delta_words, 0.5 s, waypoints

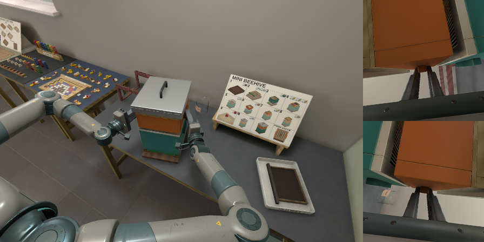R 39 620 675, -19 1 98, 0 -100 1, 19. L -208 621 727, 55 2 84, -1 100 -1, 19. Base. Camera 902, 1 71 71, 100 -1 0

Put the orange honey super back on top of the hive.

R left 2 down 15 away 2 tipaway 1 close 19 L left 1 down 15 near 2 tipaway 1 cw 1 tipright 1 close 19 B500500500
